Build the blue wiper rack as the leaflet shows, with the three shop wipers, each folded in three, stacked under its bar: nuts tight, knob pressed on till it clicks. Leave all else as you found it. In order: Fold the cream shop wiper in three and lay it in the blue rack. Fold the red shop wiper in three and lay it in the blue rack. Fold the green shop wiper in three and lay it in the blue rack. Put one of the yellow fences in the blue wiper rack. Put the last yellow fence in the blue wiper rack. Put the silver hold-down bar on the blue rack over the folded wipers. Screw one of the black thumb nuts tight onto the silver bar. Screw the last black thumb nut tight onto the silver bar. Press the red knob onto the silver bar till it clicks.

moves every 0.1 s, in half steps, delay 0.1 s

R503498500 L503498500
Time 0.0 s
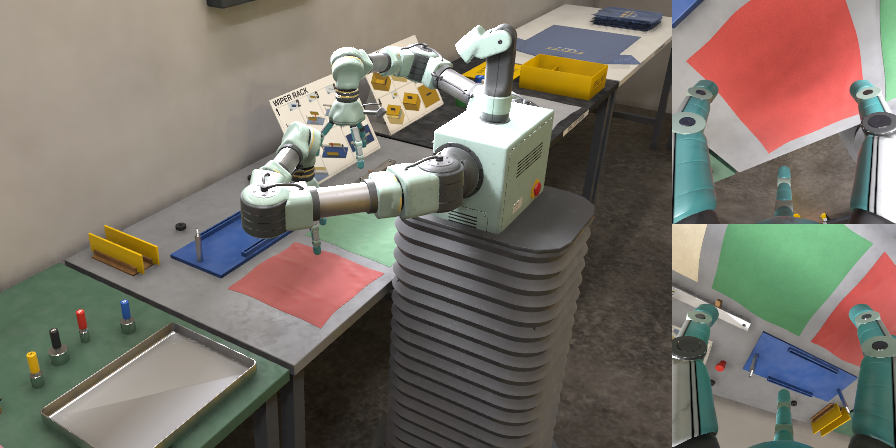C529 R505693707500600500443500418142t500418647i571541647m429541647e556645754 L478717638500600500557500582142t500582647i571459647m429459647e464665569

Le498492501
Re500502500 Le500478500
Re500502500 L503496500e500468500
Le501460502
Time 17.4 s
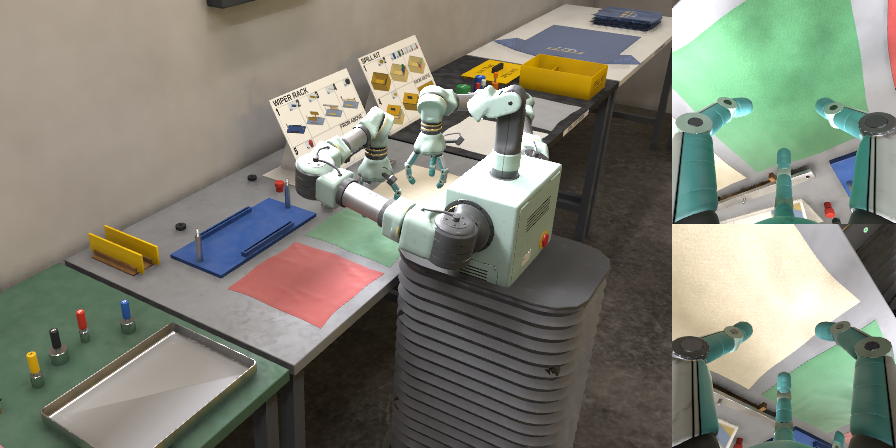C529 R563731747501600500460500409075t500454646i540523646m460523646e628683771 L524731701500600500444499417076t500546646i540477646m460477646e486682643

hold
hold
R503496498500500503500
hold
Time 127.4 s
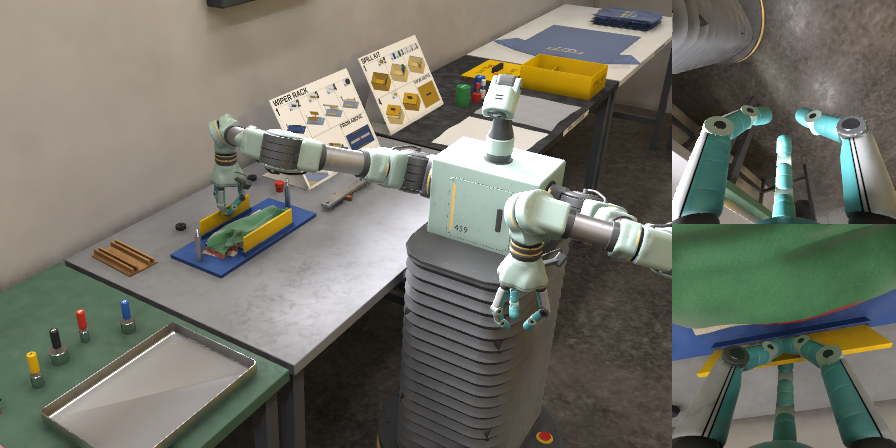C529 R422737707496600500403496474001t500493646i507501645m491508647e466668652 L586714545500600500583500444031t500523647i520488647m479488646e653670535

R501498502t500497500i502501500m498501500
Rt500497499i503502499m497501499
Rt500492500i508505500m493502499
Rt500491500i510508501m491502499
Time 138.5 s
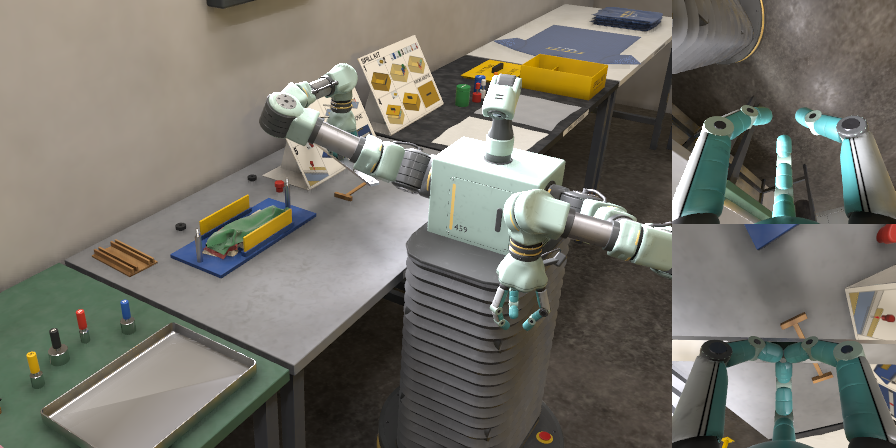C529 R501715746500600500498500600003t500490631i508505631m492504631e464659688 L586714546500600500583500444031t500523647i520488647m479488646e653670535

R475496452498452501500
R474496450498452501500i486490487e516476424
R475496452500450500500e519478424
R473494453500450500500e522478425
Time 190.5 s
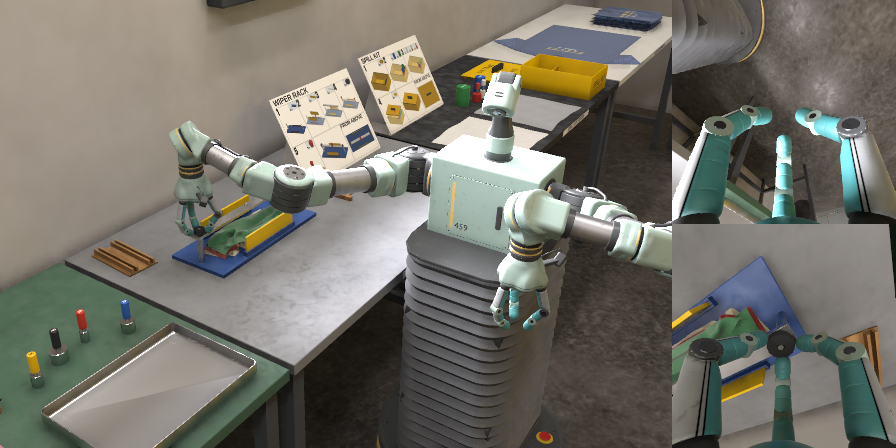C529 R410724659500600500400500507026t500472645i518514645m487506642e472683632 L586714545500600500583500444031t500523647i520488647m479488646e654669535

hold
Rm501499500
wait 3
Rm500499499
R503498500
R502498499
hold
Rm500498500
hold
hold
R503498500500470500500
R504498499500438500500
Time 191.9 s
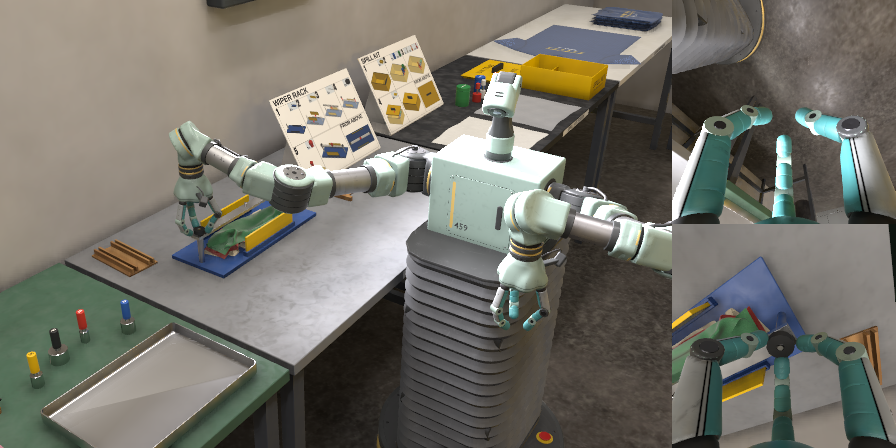C529 R410724659500600500400500507027t500472645i518514645m486505642e472683632 L586714546500600500583500444031t500523647i520488647m479488646e653669535

R506498498500416500500
R506496498500412500500t500501499
R506496498500412500500t500501500m502500500
R506496498500418500500t500500502i505498502m495508505
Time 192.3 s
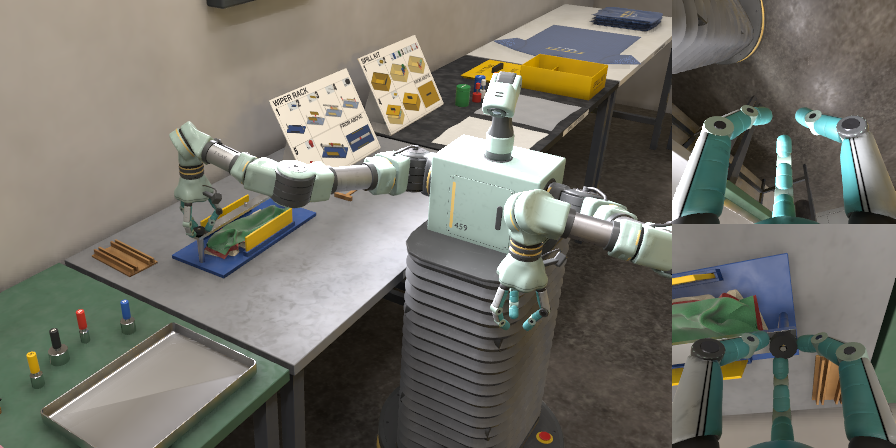C529 R410725658500600500407500463027t500474645i518515645m485503642e473679631 L586714546500600500583500444031t500523647i520488647m479488646e653669535

R504496499500444500500m495509505
Rt500501502
Rt500504500
Rt500505500
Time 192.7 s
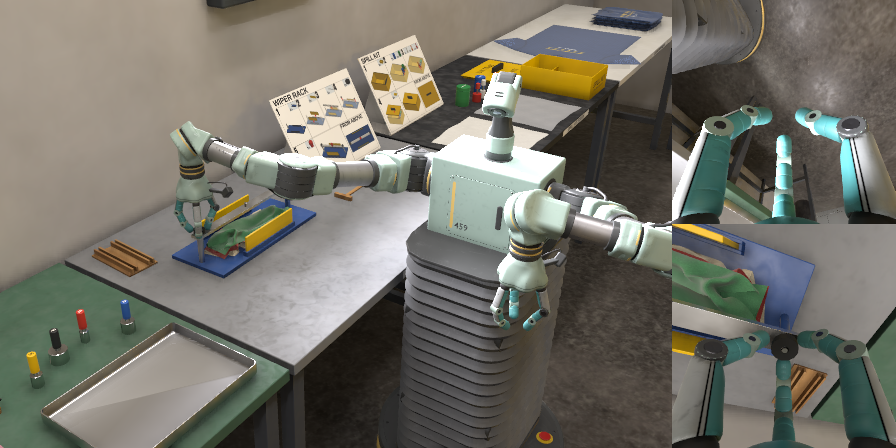C529 R410724658500600500428500431033t500474647i522513647m481511647e474675631 L586714545500600500583500444031t500523647i520488647m479488646e653669535

Rt500505500
Rt500505500
Rt500505498i493496497m508495497
Rt500512494i483490492m518490491
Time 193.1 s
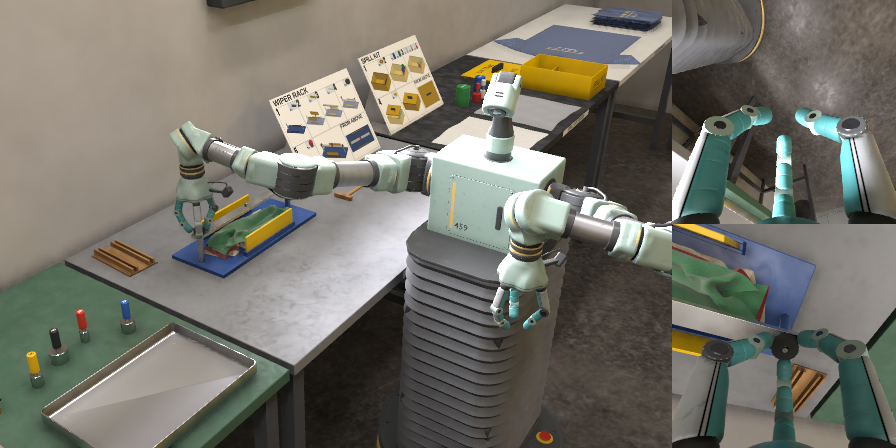C529 R410724658500600500428500431031t500478647i522513647m480512647e474675631 L586714546500600500583500444031t500523647i520488647m479488646e654669535

Rt500520489i473485484m526485483
Rt500522488i473484483m524486484
Rm522487485
Ri476484484
hold
Ri476483484
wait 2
R501496502500512500500
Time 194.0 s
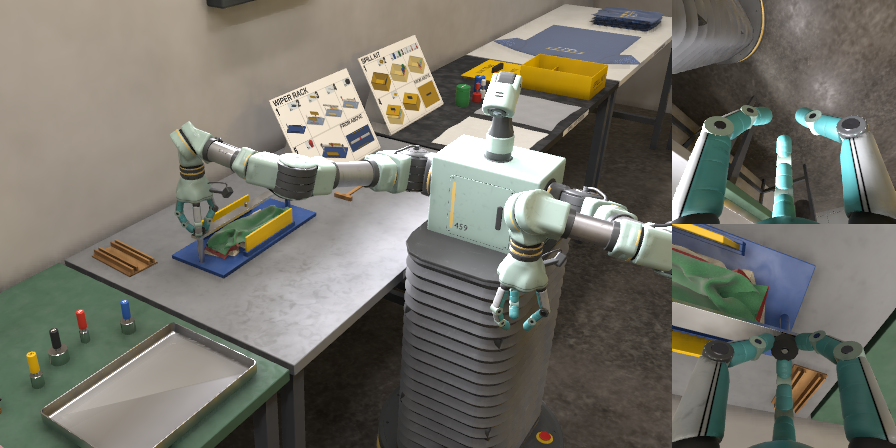C529 R411725658500600500428500431022t500480646i518511645m486508644e474675631 L586714545500600500583500444031t500523647i520488647m479488646e654669535

R501496502500524500500
R501496502500532500500e500508500
R503496500500534500500i476484484m521485485
R503496500500536500500
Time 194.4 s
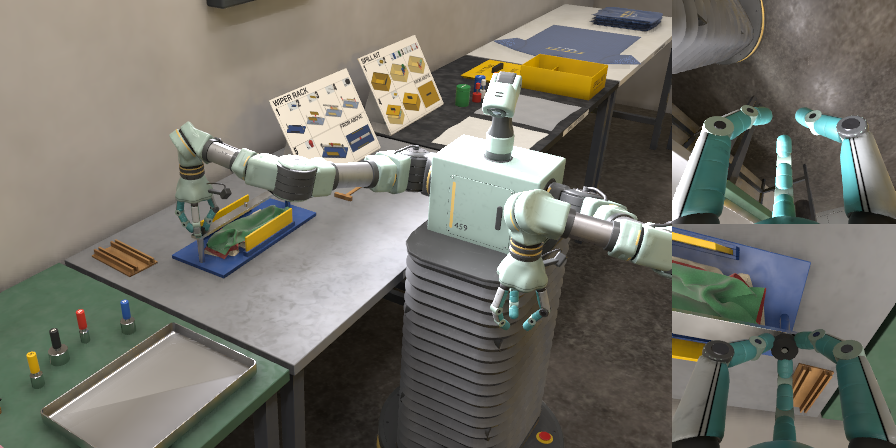C529 R410725658500600500420500440022t500480646i519510645m487509644e474676631 L586714546500600500583500444031t500523647i520488647m479488646e654669535

R503496500498536501500i474486484m518483486
R504496499498536501500
R504496499498536501500t500520489i471489484m516482487
R504496499500536500500i471491484m515480487
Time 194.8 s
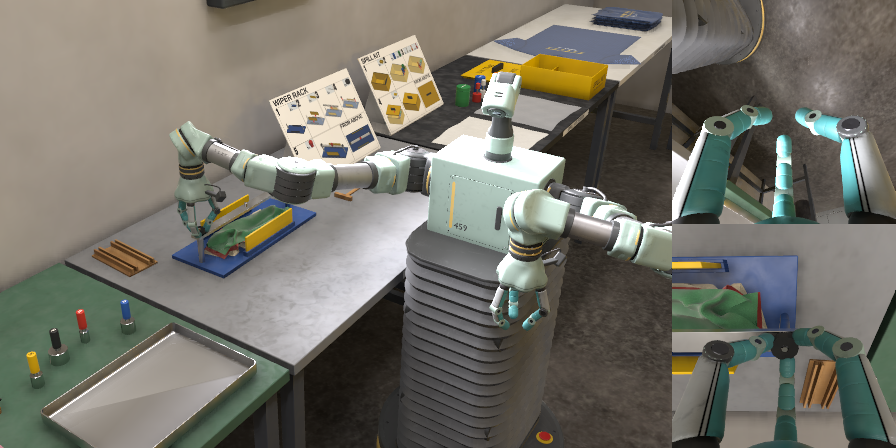C529 R410725658500600500409500459022t500480646i522506645m490511644e474678631 L586714546500600500583500444031t500523647i520488647m479488646e653669535

R503496498500536500500
R503496498501538502500i469494483m513477486
R503496498498538501500
R502496496498538501500i467497483m511476486
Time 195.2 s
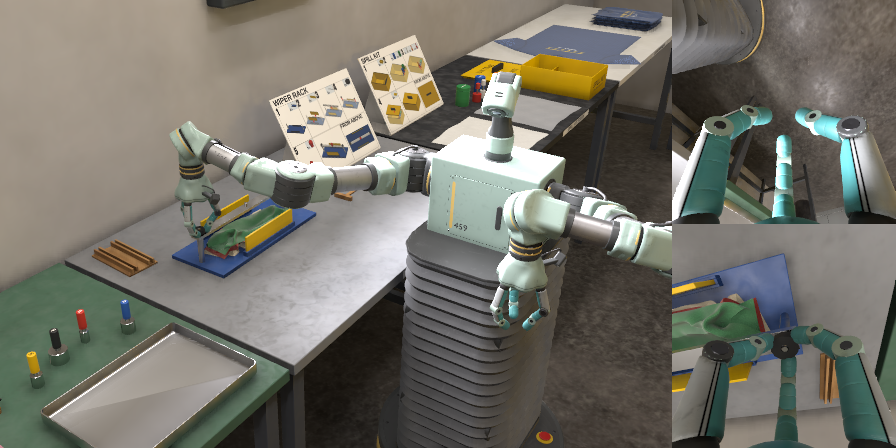C529 R410725659500600500402500479023t500480646i523503645m491512644e473681631 L586714546500600500583500444031t500523647i520488647m479488646e653669535

R501496494498536501500
R501496494500524500500t501520489i465499483m513481487
Rt501520489i464501483m512482488
hold
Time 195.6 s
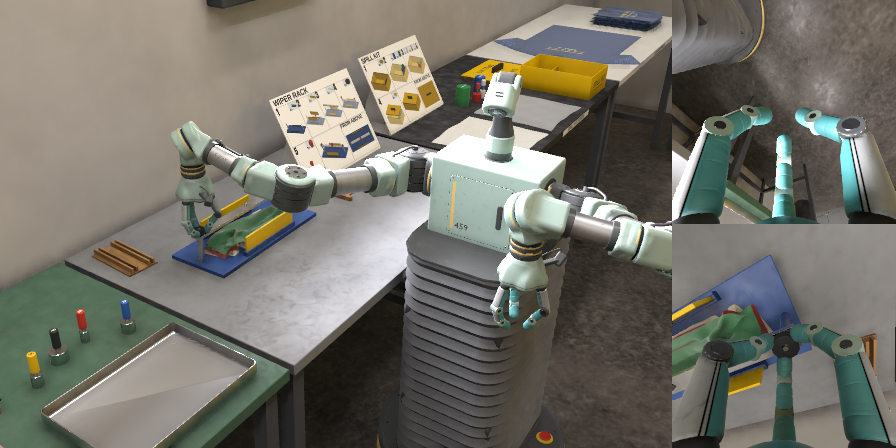C529 R411725659500600501400500499022t500481645i524502645m489507643e473683631 L586714546500600500583500444031t500523647i520488647m479488646e653669535

R500496493498504501500t501520490i463503483m512481488
Rt501520489i462503482m512480487
Rt501515492i470501487m512487491
R500494493498500501500t500505498i491499497m504495497
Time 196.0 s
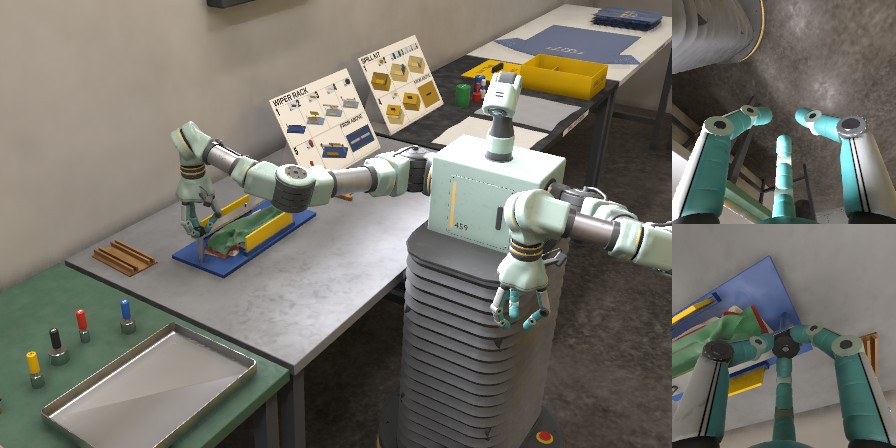C529 R411725659500600501400500500021t500481645i524503645m489507643e473683631 L586714546500600500583500444031t500523647i520488647m479488646e653669535

R500494493498496501500t500499500i501500500m500501500
R501494494498494501500t500498500i502501500m498501500
R501492494500492500500t500498500i502502500m497501500
R501494494500494500500t500497500i503503500m497502500
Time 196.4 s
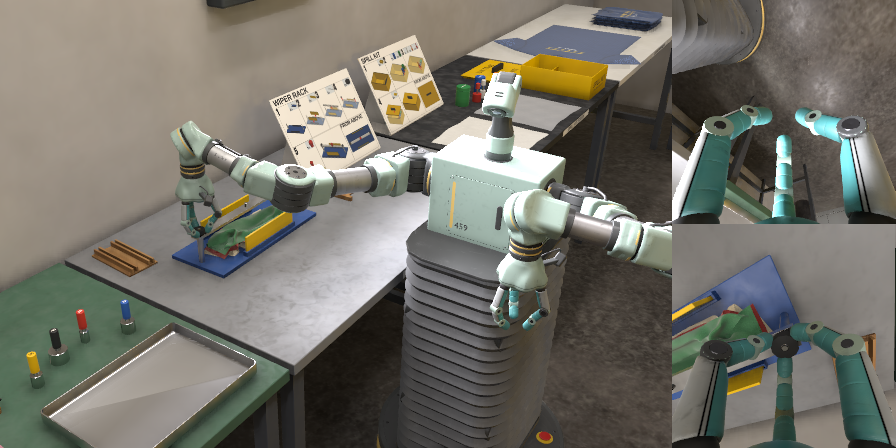C529 R410725659500600500400500498026t500478646i526502645m488508644e473683631 L586714546500600500583500444031t500523647i520488647m479488646e653669535

R502494496t500494500i502507501m490506501
Rt500493500i500509501m488507502
Ri499508501
Rt500498500i499506500m495502501
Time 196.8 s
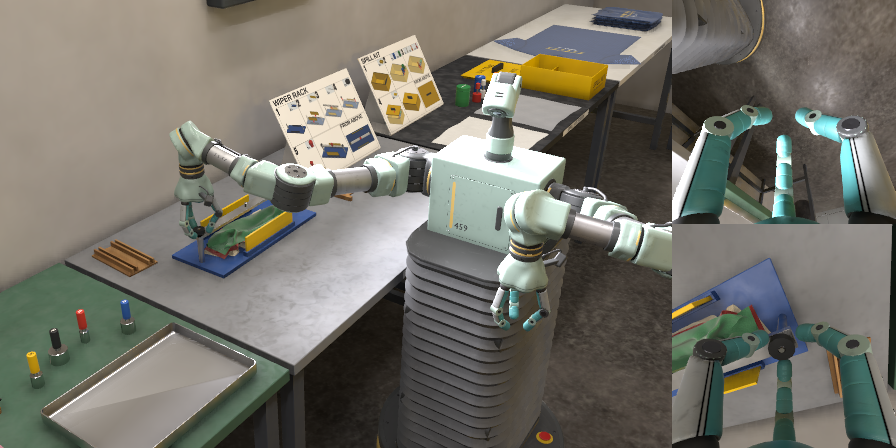C529 R410724658500600500400500495038t500471646i528508646m479513645e473682631 L586714545500600500583500444031t500523647i520488647m479488646e654669535

Rt500501500i499504501
hold
R502482503
R503454508m500500501
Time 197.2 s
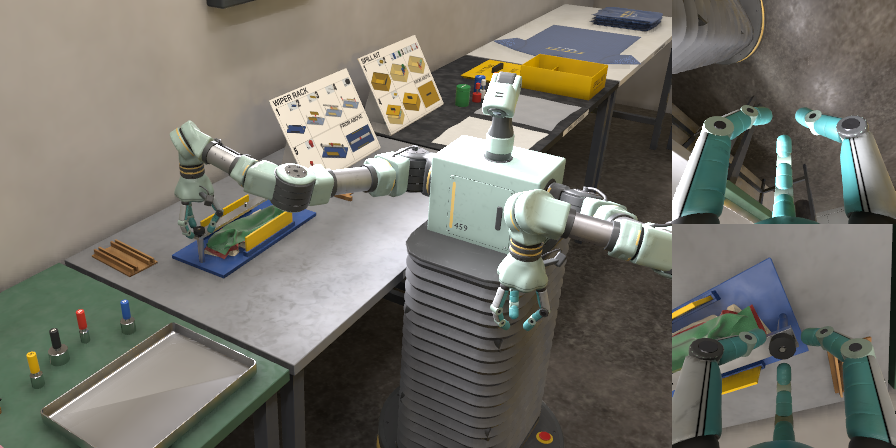C529 R410724658500600500400500495044t500470646i526515647m474515646e473682631 L586714545500600500583500444031t500523647i520488647m479488646e654669535

R507440527500502500500t500501500i497498499m501499500
R512448558502504499500t500505498i492496497m506496498
R517470591502506499500t500501500i497498499m502499499
R519486617502506499500i502501501m500500501
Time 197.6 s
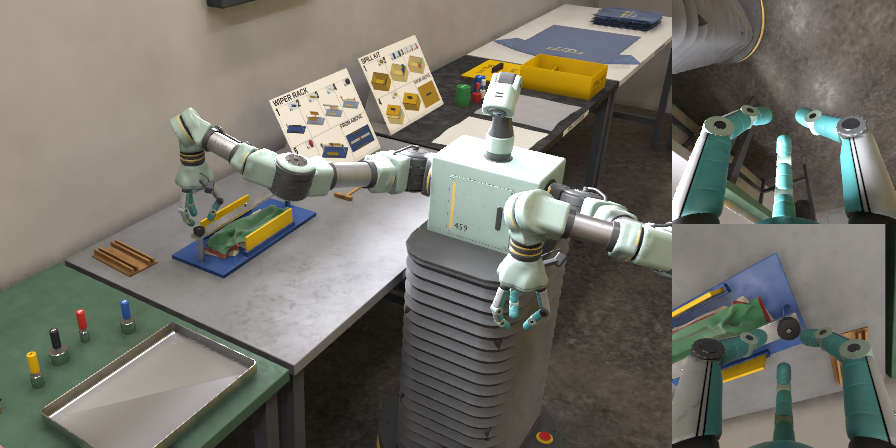C529 R411716662500600501400500496040t500472646i524514646m475514646e473675634 L586714545500600500583500444031t500523647i520488647m479488646e654669535

R520496629502504499500
R522498632503504498500t500499501i503502501m498501501
R522498632503504498500
R524496631502506499500e476486572
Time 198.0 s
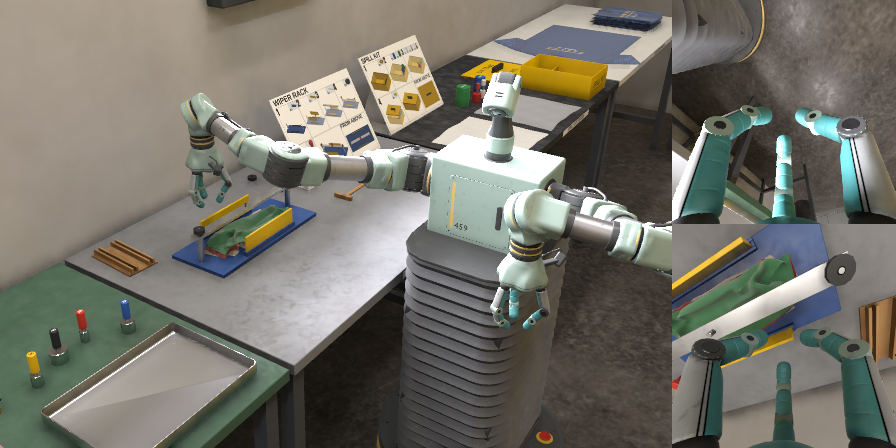C529 R415715684501600502400501499041t500472646i525514647m475514647e468672643 L586714546500600500583500444031t500523647i520488647m479488646e654669535

R525496633502506499500e476486579
R525496633502506499500e478488582
R522496632504504499500e476492586
R522498632504504499500
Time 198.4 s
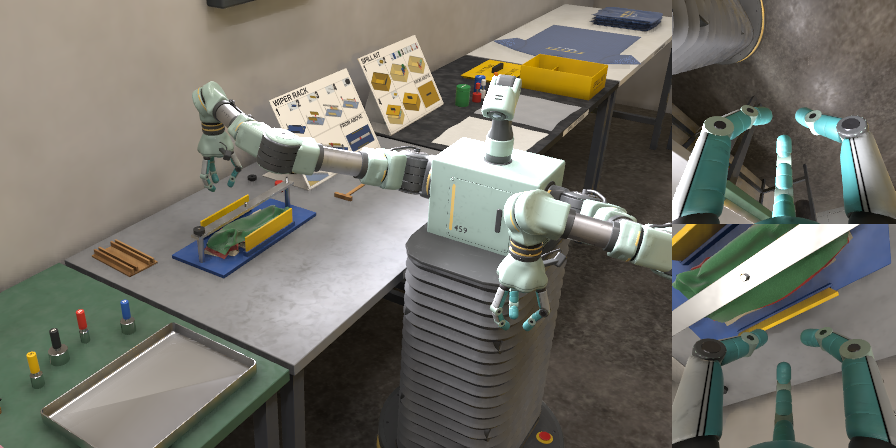C529 R419715709502600502400502503042t500471647i525515647m475514647e464669657 L586714546500600500583500443031t500523647i520488647m479488646e653670535

R522498632504504499500
R524496631503506500500
R524496631503506500500
R524496631503506500500
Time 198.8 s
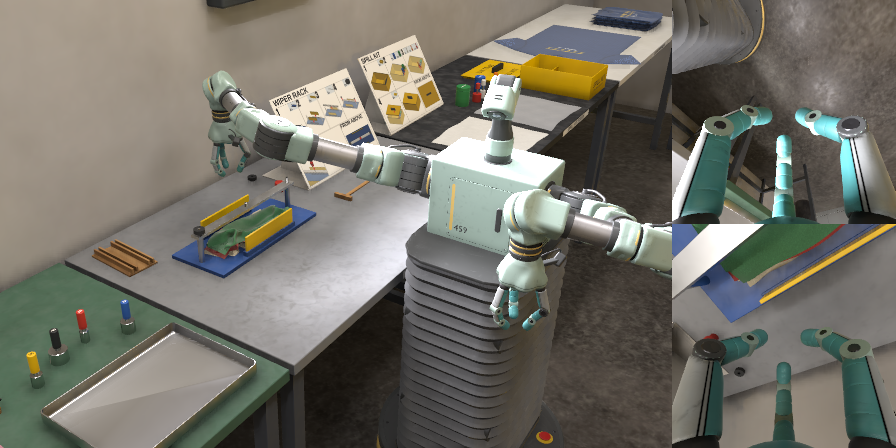C529 R422715733503600504400503506042t500471647i525515647m475514647e461668675 L586714546500600500583500444031t500523647i520488647m479488646e653670535

R524496631504504499500
R524496631504504499500
R522498630503504500500
R521500628503506500500
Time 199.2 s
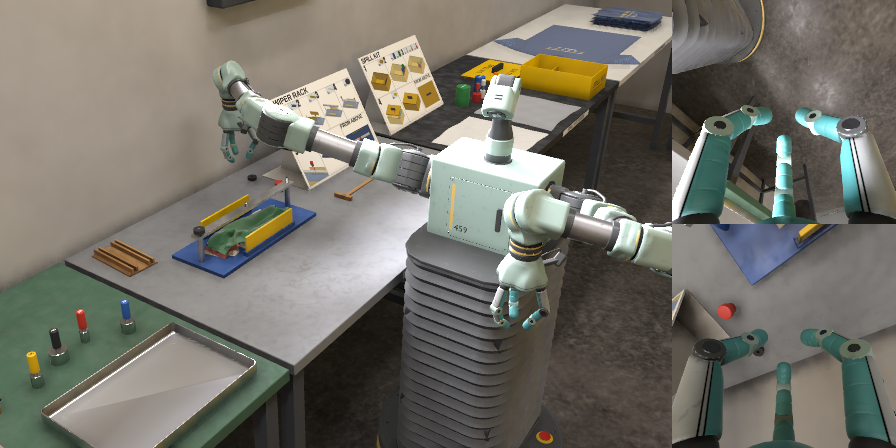C529 R426714757504600506400504509042t500471647i525515647m475514647e461669697 L586714546500600500583500444031t500523647i520488647m479488646e653670535

R520508616
R520518602503504500500
R515532578503504500500
R511544556504506499500
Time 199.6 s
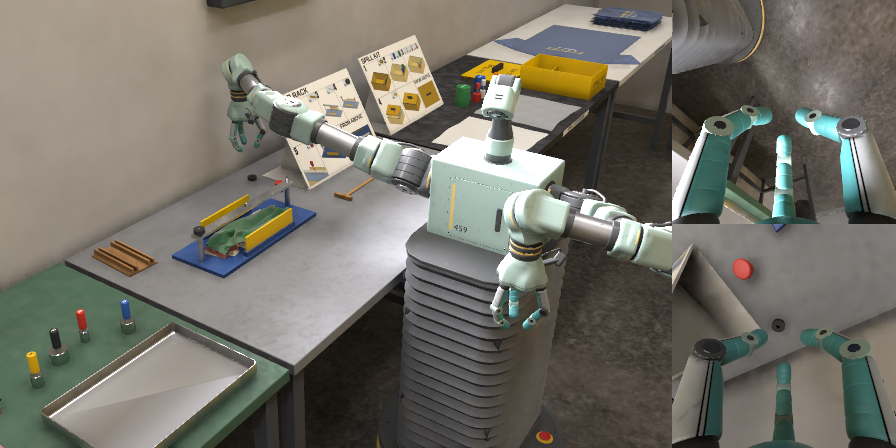C529 R430716779505600507401504512042t500471647i525515647m475514647e467672720 L586714546500600500583500444031t500523647i520488647m479488646e653670535

R507554537
R504564519503504500500e492530503
R503572510
R502576503
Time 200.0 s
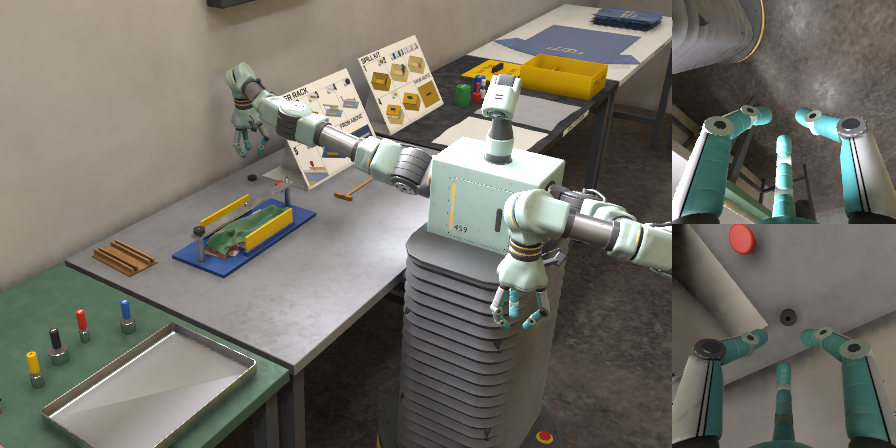C529 R431726787506600508401504515042t500471647i525515647m475514647e469679727 L586714546500600500583500444031t500523647i520488647m479488646e653670535

R503562500
R503536500
R503510500500502500500
hold
